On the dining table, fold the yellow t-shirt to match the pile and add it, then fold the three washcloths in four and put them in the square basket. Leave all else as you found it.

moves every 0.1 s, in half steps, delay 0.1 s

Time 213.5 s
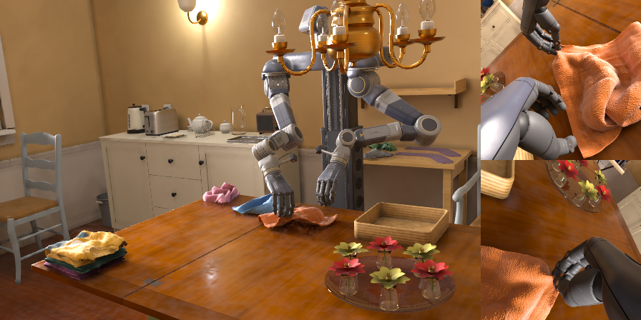C511 R528625654500600500539500408000t517549621i522560626m504556624r487552622l472553609e543574749 L568624680498600498567503574040t515481625i521426625m504425625r488425621l473423609e666569702

hold
hold
R500500504
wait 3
L502518502
L504538500
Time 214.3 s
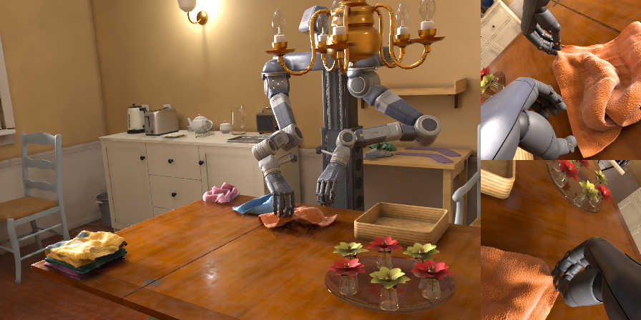C511 R528625655500600500539500408000t517549621i522560626m504556624r487552622l472553609e543574749 L568624680498600498567503574040t515481625i521426625m504425625r488425621l473423609e666569702

L504546500
L504546500
L504546500
L504542500
L502528502
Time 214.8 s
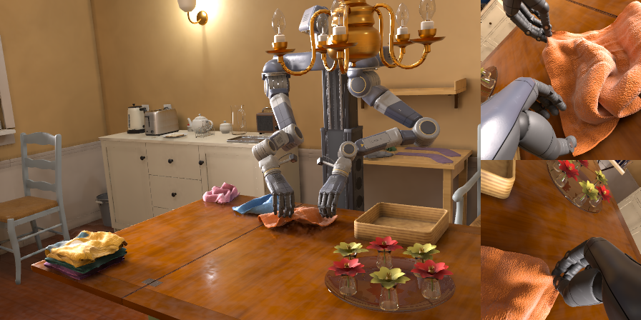C511 R528625655500600500539500408000t517549621i522560626m504556624r487552622l472553609e543574749 L569636679498600498567502574040t515481625i521426625m504425625r488425621l473423609e666572705

L500516502
L500510502
L500508502
L500508502
L500510502
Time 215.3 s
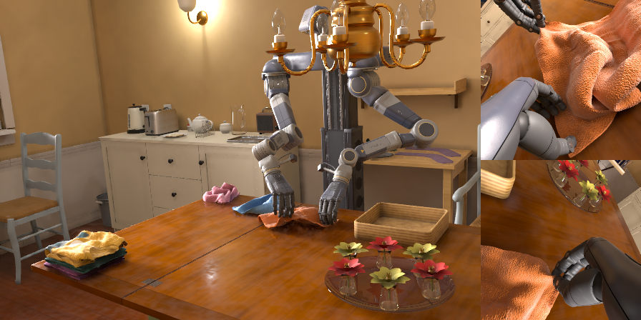C511 R528625655500600500539500408000t517549621i522560626m504556624r487552622l472553609e543574749 L570641679498600498567503574040t515481625i521426625m504425625r488425621l473423609e665573707

L500510502
Lt500499500r500503500l500503500
Lt501488498i500505499m500503499r500506500l500506500
Lt502477495i500511498m500506499
Lt504468490i500516496m500508498
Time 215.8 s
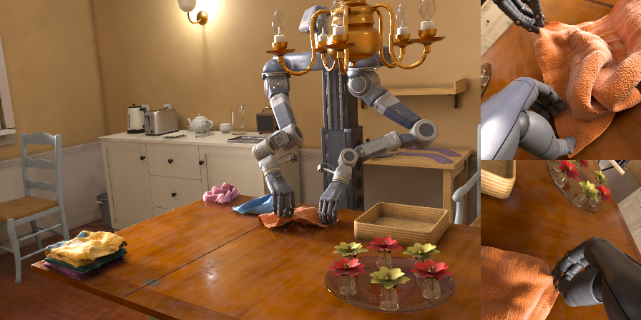C511 R528625655500600500539500408000t517549621i522560626m504556624r487552622l472553609e543574749 L570641679498600498567502574039t514481624i521427625m504426625r488427621l472426609e665573706

L500508500t504471490i500516496m500509498r500503500l500503500
Lt502486495i500510498m500507499r500505500l500505500
L502502502t500501502i500505500m500503501r500506500l500506500
Lt499505503i500503500r500505500l500505500
Lt499506503i500502500r500504500l500504500
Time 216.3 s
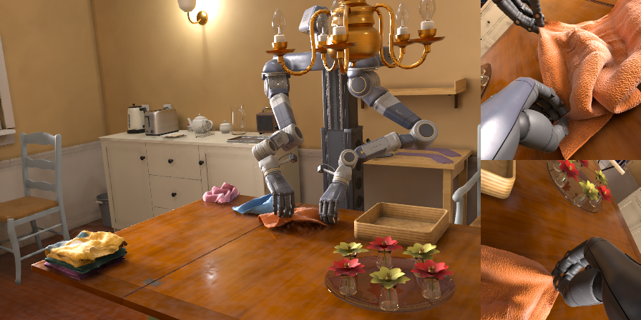C511 R529625655500600500539500408000t517549621i522560626m504556624r487552622l472553609e543574749 L569642678498600498567503574002t517454618i521438623m504436623r488435621l472433609e665574707

Lt499508503i500500501m500499501r500501500l500501500
L500504502t499512504i500496502m500497502r500496500l500496500
Lt499515504i500493502m500495502r500493500l500493500
Lt499514503i500492502
Lt499513502i500492501m500495501
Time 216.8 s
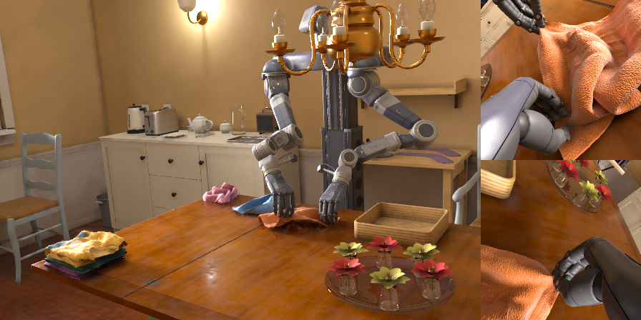C511 R528625655500600500539500408000t517549621i522560626m504556624r487552622l472553609e543574749 L569642678498600498567503574014t516465623i521437625m504435624r488434621l472432609e665574707

Lt499513502i500493501
Lt499513502i500493501m500497501
Lt500507502i500497501r500503500l500503500
Lt500498500i500502500m500501500r500506500l500506500
Lt501490498i500506499m500503500
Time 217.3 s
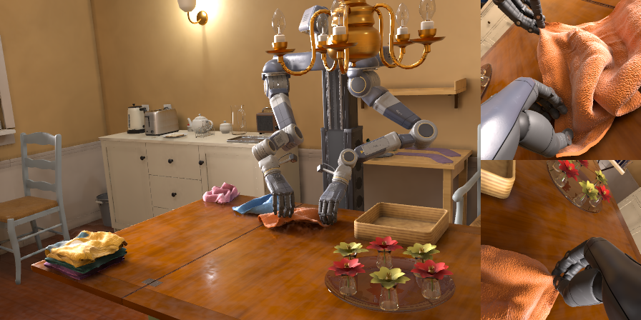C511 R528625655500600500539500408000t517549621i522560626m504556624r487552622l472553609e543574749 L569642678498600498567503574023t515470623i521432625m504432625r488432621l472430609e665574706

L502508502t501485496i500509498m500504499
Lt502483495i500510497m500505499r500502500
Lt502483493i500512496m500506498r500502500l500502500
Lt501492497i500509498m500504499r500503500l500503500
Lt500499500i499506499m500501500
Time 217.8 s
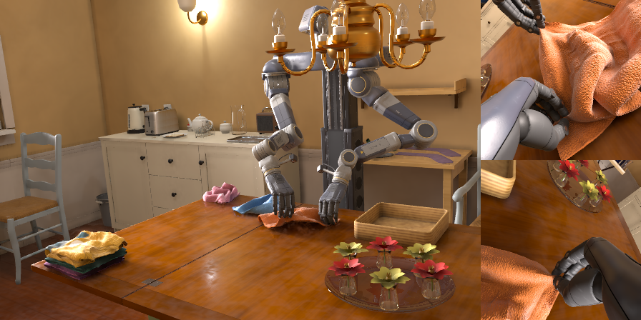C511 R528625655500600500539500408000t517549621i522560626m504556624r487552622l472553609e543574749 L569642678498600498567503574001t517454619i521438624m504437624r488438621l472435609e665574707

L502504504t500495498i499509498m500501500r500502500
L502506502t500495499r500502500l501502500
Lt502484493i499515495m500505499
L502506502t504472483i499522491m500509497r500502500l500502500
Lt504471481i499523490m500509497l500502500
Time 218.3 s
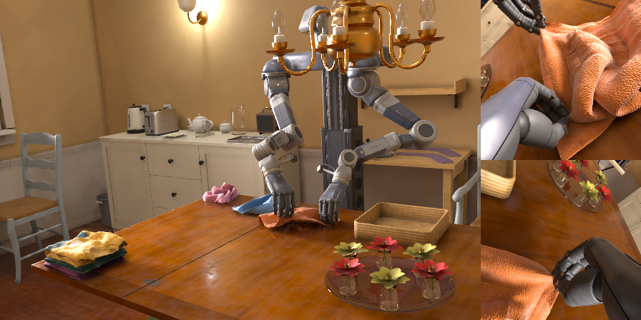C511 R529625655500600500539500408000t517549621i522560626m504556624r487552622l472553609e543574749 L569642678497600498567503574000t516453620i520439625m504441623r488441621l473439609e665574706

L502506500i500524490m500508497r500502500l500502500
Lt505471481r500502500l500502500
L500506500t505471481i500525490m501507498r500502500l500502500
Lt507470481i503526490r500502500
Li503526489
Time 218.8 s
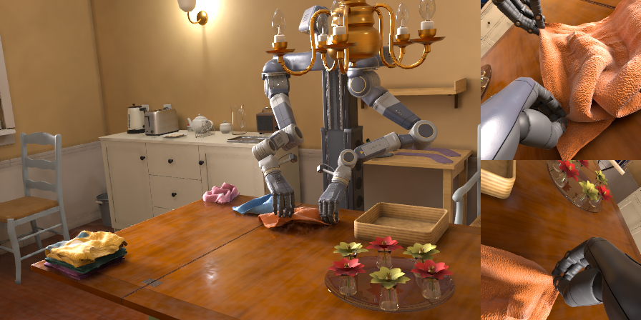C511 R528625655500600500539500408000t517549621i522560626m504556624r487552622l472553609e543574749 L568642678498600498567503574000t515453620i517439625m504445623r488444621l472442609e664574706

Lt506469480i501527489m501508497r500502500l500502500
Lt504469480i497527488m500507497r500502500
Ll500502500
Lt505468479i499528488m500507497r500502500l500502500
hold
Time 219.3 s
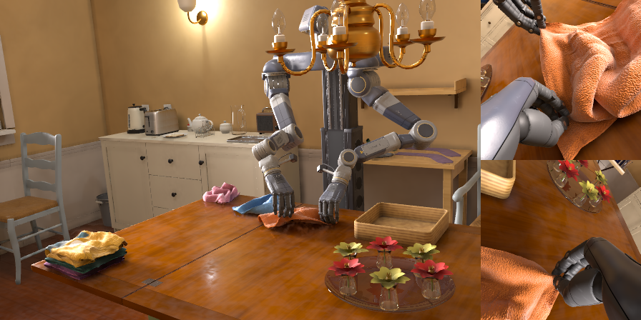C511 R528625655500600500539500408000t517549621i522560626m504556624r487552622l472553609e543574749 L568642677498600498567504574000t517452621i521439626m504448622r488447621l472445609e664574706

Li498529487
Lt505467478r500501500
Ll500501500
hold
L502502502
L502488502
L502476502t504473481m501505497
L500470502t505476483i498527487
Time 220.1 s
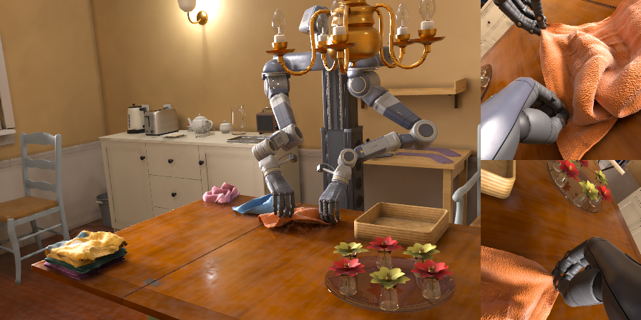C511 R528625655500600500539500408000t517549621i522560626m504556624r487552622l472553609e543574749 L569641678498600498567503574000t516444618i521442626m504451621r488449621l472447609e664573706

L500468504
L500468504t499512507i499506500m499498504r500505500l501504500
L500476502
L498488502t499512506i499508499m499499503r500499500l500499500
Lt501493497i499514495m500500499r500497500
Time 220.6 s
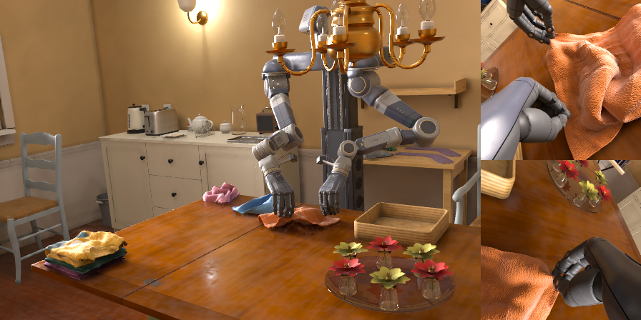C511 R528625655500600500539500408000t517549621i522560626m504556624r487552622l472553609e543574749 L569633678498600498567503574000t516448621i522441627m504451624r487452622l472450609e666571704

Lt500499499i499510496m500499500l500497500
Lt499504501i499506498m500497501
Lm500498501
Lt499505501
R500502504 Lt499510502i500501499m500493502r500495501l499496501
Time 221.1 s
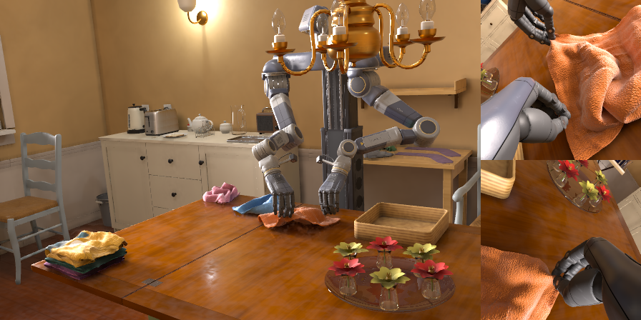C511 R528625655500600500539500408000t517549621i522560626m504556624r487552622l472553609e543574749 L569633678498600498567503574000t516450622i522442627m504451624r487449622l472447609e666571704

R502506504 L502500502498502500500t499523503i500490500m499482502r499484501l498486501
R504508504 L502502504t499533503i500480500m499477503r500479501l498478501
R505508506 L502502504500502502500t499527501i500480500m500479500r500479499l501482500
R505510506 L502502502500502502500i500488499m501487499l501489499
R505510506 L504500502498502500500l502493499
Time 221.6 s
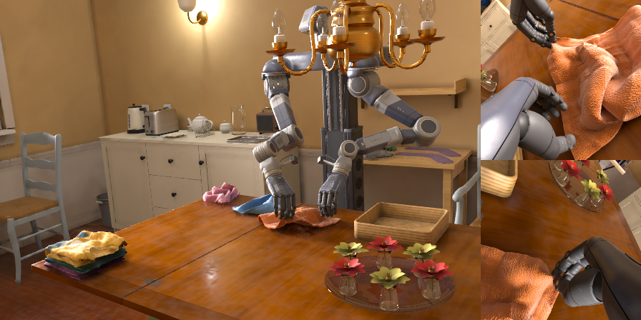C511 R529627655500600500539500408000t517549621i522560626m504556624r487552622l472553609e544575750 L569633678497600498568503573041t514481624i522424627m503427626r487426622l471426610e666570704

R505508506 L502500502498502500500
R504508504 L502500504498504500500
R504508504 L502502504t501499500i499501499
R504508504 L502502502500502502500
R504508504 L502502504500502502500
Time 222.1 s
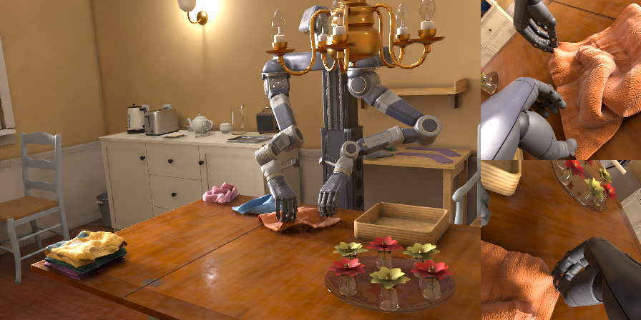C511 R531630656500600500539500408000t517549621i522560626m504556624r487552622l472553609e544576751 L570634678497600496570505571047t515484624i521423625m504423625r487422622l473420610e667569704

R503508506 L502502504498502500500
R503508506 L500500504498502502500
R503508506 L502500502498502502500
R505508506 L504500502498502500500
R504508504 L502502502500502500500
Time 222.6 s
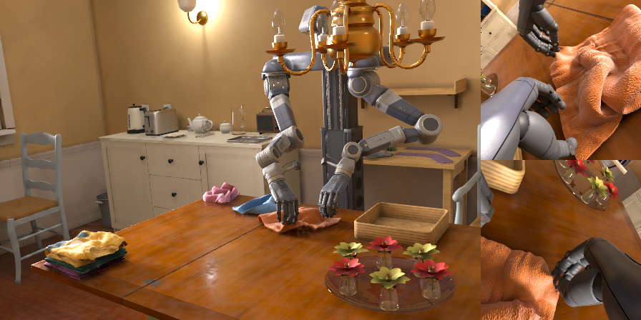C511 R532632656500600500539500408000t517549621i522560626m504556624r487552622l472553609e544576751 L570634678496600495571506570046t515484624i521423625m504423625r487422622l473420610e669568705

R504508504 L500502504500504502500
R503508506
R502506504 L502500502
hold
hold
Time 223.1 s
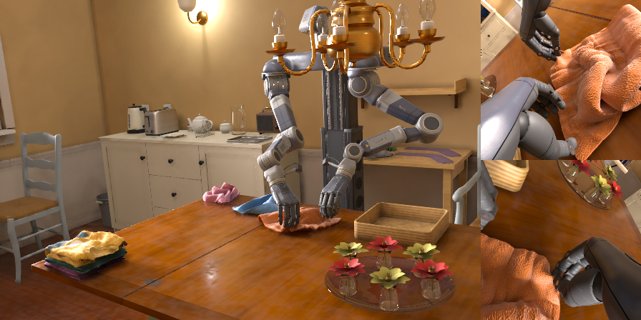C511 R533635657500600500539500408000t517549621i522560626m504556624r487552622l472553609e544577752 L571635678495600496573507568046t515484624i521423625m504423625r487422622l473420610e669568705

hold
hold
hold
R500496502 L498498504
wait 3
L502506504
L502514504500500498500
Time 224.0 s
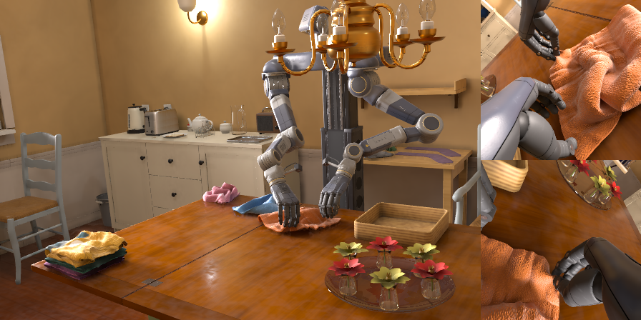C511 R533635656500600500539500408000t517549621i522560626m504556624r487552622l472553609e544577752 L571635678495600496573507568046t515484624i521423625m504423625r487422622l473420610e669568705

L502518504
L502518504502500498500
L502514504
L500510504
L500510502
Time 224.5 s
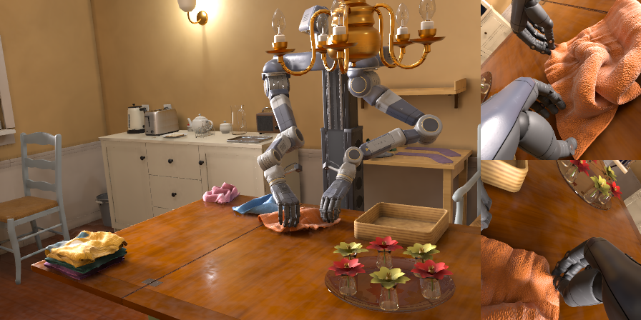C511 R533635656500600500539500408000t517549621i522560626m504556624r487552622l472553609e544577752 L571639678496600497573505568046t515484624i521423625m504423625r487422622l473420610e669569706

L500510502
L500508502
L500510502
hold
Lr500502500l500502500
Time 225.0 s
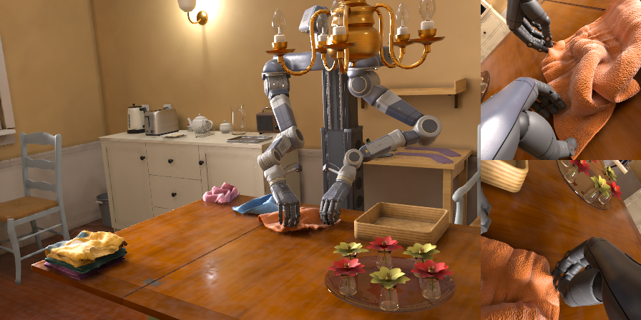C511 R533634657500600500539500408000t517549621i522560626m504556624r487552622l472553609e544577752 L571641679496600497573505568046t514484624i521423625m504423625r487422622l473420610e668570706

Lt502490500i500505500m500503500r500505500l500506500
L500508500t502477496i500512499m500506499
L498508498t504461488i499520495m500511497r500504500
Lt505459483i499522493m500513496r500505500l500504500
L498504498t503478491i500515496m500511498r500507500l500506500
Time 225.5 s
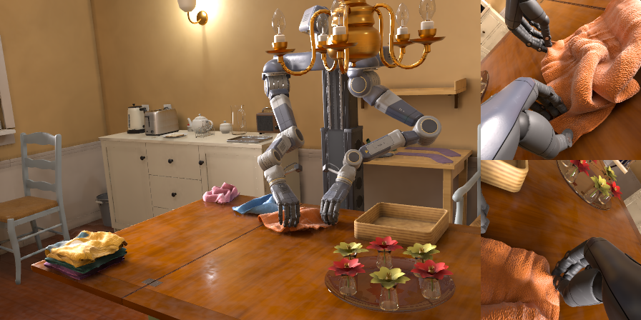C511 R533635656500600500539500408000t517549621i522560626m504556624r487552622l472553609e544577752 L571642678496600497573505568017t516463620i521434624m504429624r487427622l473426610e668570706

Lt501492497i500509498m500506500r500507500l500507500
Lt500499501i500505500m500501502r500503500l500503500
L498502500t499511504i500499501m500496502r500499500l500499500
Lt498520506i500494502m500494502r500496500l500497500
L496504498t498519506i500494502m500495502r500499500l500499500
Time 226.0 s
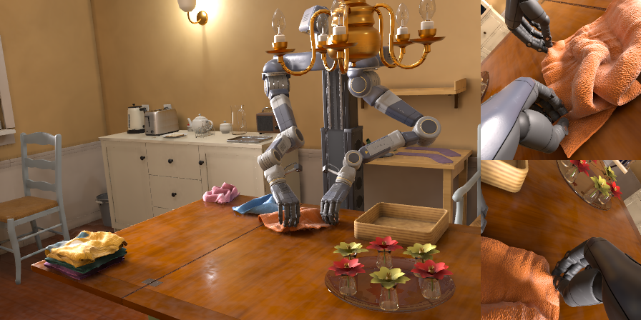C511 R533634657500600500539500408000t517549621i522560626m504556624r487552622l472553609e544577752 L571642678496600496573506568003t517456619i521439623m504437623r487434622l472432610e667570706

R498498502 Lt499516504i501493502
L500506500t499508502i501498501m500500501r500503500l500502500
L500506500t500497500i500502500r500505500l500505500
Lt501487497i499507498m500503499
L500508500t503473490i499514496m500506498
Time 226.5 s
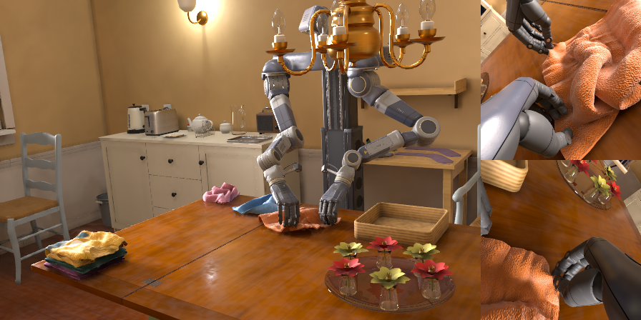C511 R532634657500600500539500408000t517549621i522560626m504556624r487552622l472553609e544577752 L569642677496600497573506568020t515469623i521435625m504434625r487435622l472432610e667571705

L498506500t505464481i499520492m500510496r500502500l500502500
L498504500t504471483i500518493m500510497r500502500l500502500
Lt505472484r500503500l500503500
L498504500t505472483i499520492m500507498
L496504500t505472482i497521491m500508497r500503500l500503500
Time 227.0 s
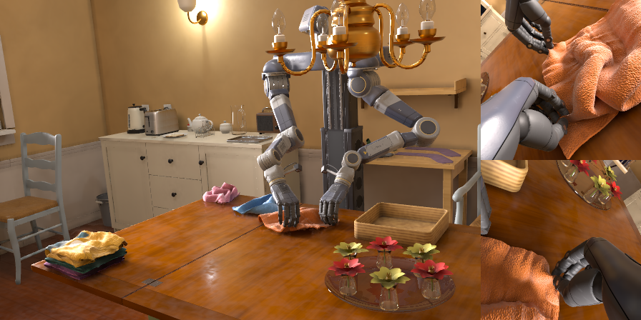C511 R532634656500600500539500408000t517549621i522560626m504556624r487552622l472553609e544577752 L569642676496600496573506568000t516453619i522440624m504441623r487439622l472437610e666571705

L496504498t505472482i497522491m501509497r500503500l500503500
L498504496t507471482i500523491m501508497
Lt509471482r500502500l501502500
Lt508470481i502524490m501510496r500502500
Li497524490r500502500l500502500
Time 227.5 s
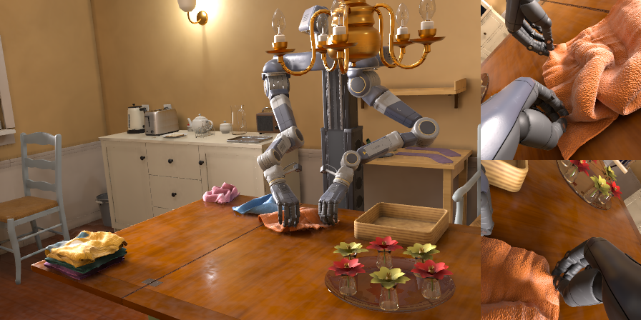C511 R532634657500600500539500408000t517549621i522560626m504556624r487552622l472553609e544577752 L568642676496600496573506568000t515452620i523440625m504441624r487443622l472441610e665571704

Lt505470481
Lm501510496r500502500l500502500
Lt506469480i497525489
Lm501511496l500502499
Li498526488m501511495r500501500
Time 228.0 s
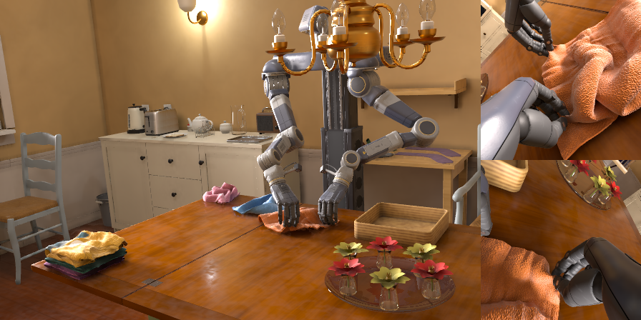C511 R532634657500600500539500408000t517549621i522560626m504556624r487552622l472553609e544577752 L568642676495600496573506568000t515452620i522440625m504443624r487446622l472444610e665571704

L502506500t506468479r500501500l500501500
Li497526488
hold
R498488502500502500500 L502496500r500501500
R496476502500504500500 L502488500m501511495l500501500
R496472502500504500500 L500480502
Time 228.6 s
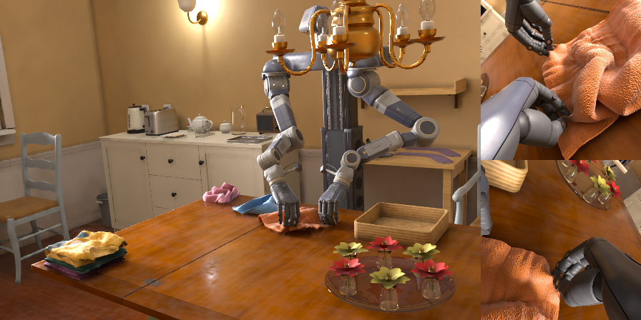C511 R532633657500600500538500408000t517549621i522560626m504556624r487552622l472553609e545577752 L568641676496600497573506568000t515452620i522441626m503443624r487447622l472445609e665571704

R496472504500504500500 L500474504
R496472504 L500474504m502512494
R496472504500504500500 L500474502500502500500
R496472502 L500464500500506498500t506467478
R496474502500504500500 L500452500502512498500
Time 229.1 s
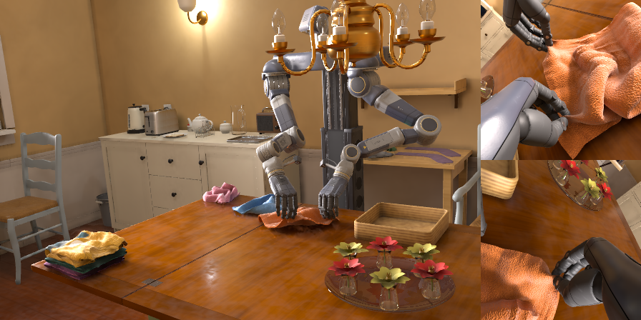C511 R531626657500600500535500406000t517549621i522560626m504556624r487552622l472553609e546577752 L568635676496600497573505568000t515452621i522441626m504443625r487448622l472446609e667568702

R494472503500504500500 L500446502504516496500
R494472503500504500500 L500444502504516496500
R496472504500504500500 L500446502502514498500
R496474504500504500500 L498450502502514498500e498436460
R498484504 L498468502
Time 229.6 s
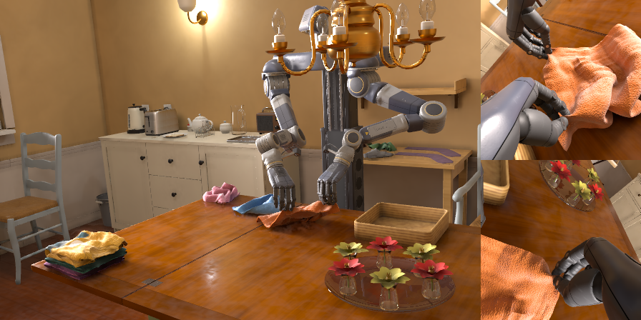C511 R530619657500600500532500405000t517549621i522560626m504556624r487552622l472553609e547576752 L569621675499600499582501558000t515452621i523440626m505443625r487448622l472446609e668554691

hold
hold
hold
hold
L500498504500502500500
R498496502 L500496502
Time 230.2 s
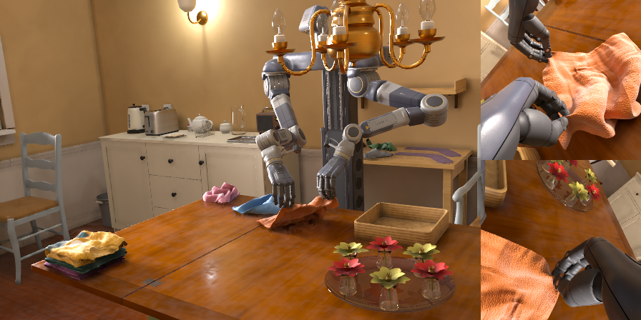C511 R530617657500600500531500405000t517549621i522560626m504556624r487552622l472553609e547576752 L569617675499600500584500555000t515452621i523440626m505443625r487448622l472446609e668549688

R496488502500502500500 L500488500
R494480505500504500500 L498480500500502500500
R494474505498504500500 L498476500500506500500
R495470507498506500500 L498472498500506498500
R493468509500508500500e509494493 L498468496500506500500
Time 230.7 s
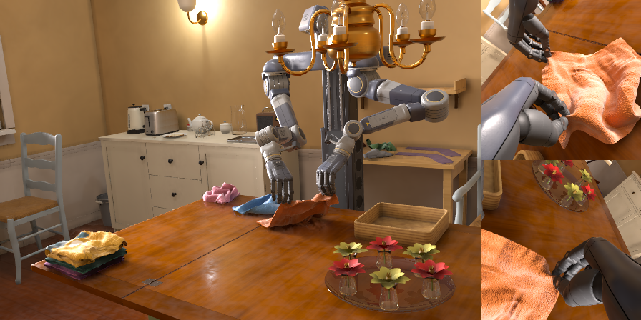C511 R529613657500600500528500404000t517549621i522560626m504556624r487552622l472553609e547576752 L568613675500600500585500552000t515452621i523440626m505443625r487448622l472446609e668545686

R489468509500508500500 L498466496500508500500
R487464509500508500500 L496464496500510500500
R487462511500510500500 L494464497500510500500
R487462513500512500500 L494462497498510500500
R486462516500512500500 L494462497498512500500
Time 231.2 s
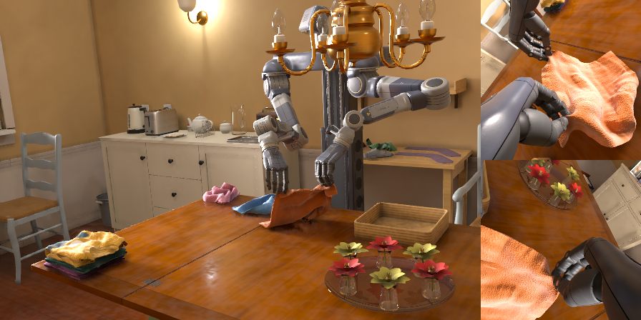C511 R525603659500600500520500402000t517549621i522560626m504556624r487552622l472553609e549575751 L567604673500600500589500545000t515452621i523440626m505443625r487448622l472446609e667533682

R486460516500514500500 L493462495500514500500
R484460516500514500500 L493462493500516500500e487432489
R484462518500516500500 L491460493500516500500i497527487
R482462522502516500500 L489460493500516500500
R482462524502516500500 L489462491500518500500
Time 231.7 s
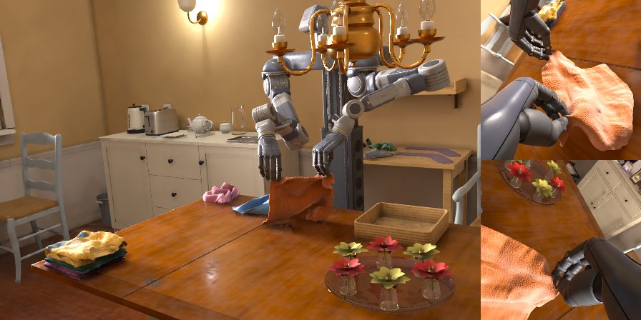C511 R521593663500600500506500400000t517549620i522560626m504555624r487552622l472553609e550574751 L565593671500600500595500532000t515452621i522440626m505443625r487448622l472446609e664517679

R480460522500518500500 L487462491500518500500
R482462524500520500500 L485462492500518500500
R483462526500520500500 L485464494500520500500
R483464528500520500500e509494493 L483464492500522500500
R481466530500522500500e511494493 L481466492500524500500
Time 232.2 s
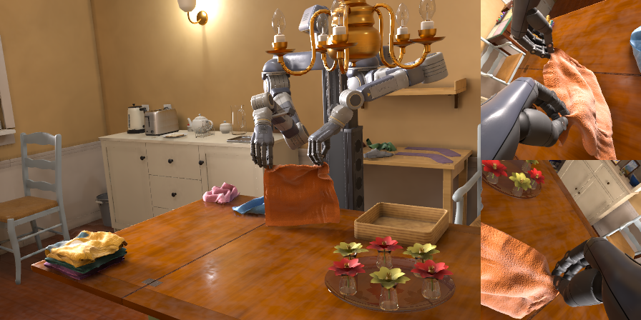C511 R516583669500600500488500401000t517549620i522560626m504555624r487552622l472553609e551573750 L561583667500600500599500514000t515452621i522440626m505443625r487448622l472446609e662511678

R481466532500522500500 L477466492500526500500
R481468532500522502500 L475468493500526500500
R481470534500524502500 L473470493500526500500e468512479
R481470534502524500500 L473470493500526500500
R483472534502524500500 L471472495500524500500
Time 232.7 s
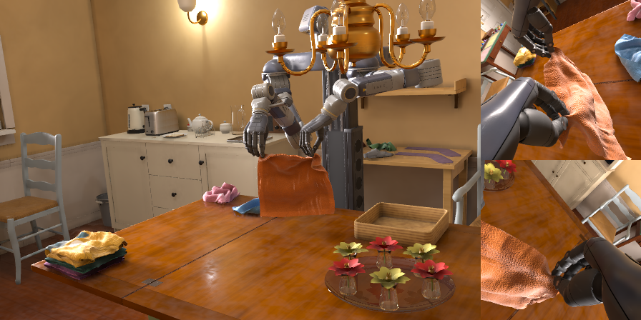C511 R511574678499600500466500406000t516549620i522560626m504555624r487552622l472553609e553572750 L555574664500600500599500490000t515452621i522440626m505443625r487448622l472446609e657515674

R485474534500524500500 L471474495500524500500
R487476532500522500500 L471476495500524500500
R487478530500520500500 L471478495500524500500
R489480529500520500500 L472480497500522500500
R491482527500520500500 L474482497500520500500e460498486
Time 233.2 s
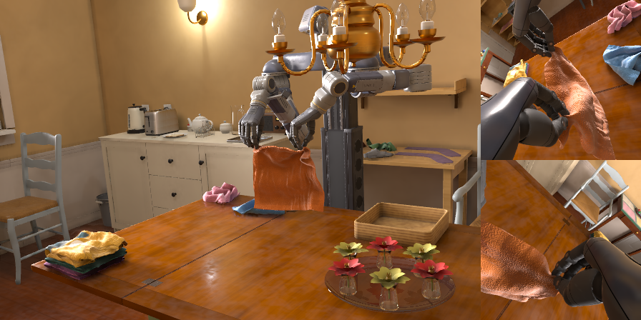C511 R507568685500600500447500415000t516549620i523559626m504555624r487552622l472553609e554571749 L547568662500600500594500467000t515451621i522440626m505443625r487448622l472446609e647518669

R493484525500518500500 L476484499500518500500t506468478
R494486521500514500500 L478486498498516500500
R497492512502508500500 L486492501498510500500
L496496502
hold
